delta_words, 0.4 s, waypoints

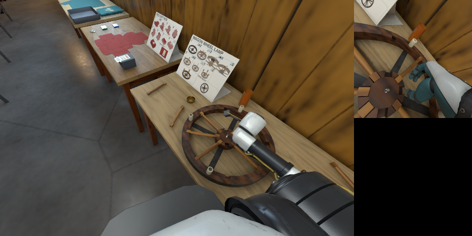R 329 632 399, -1 100 -5, 60 5 80, 27, tips 15 26 124, 24 68 125, 7 68 125, -10 40 66, -21 39 59. Base. Camera 1503, 0 78 62, 100 0 0

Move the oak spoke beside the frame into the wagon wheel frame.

R left 19 away 128 tipaway 1 ccw 29 close 1t500500500i500500500m500500500r500500499l500500500 B500500500
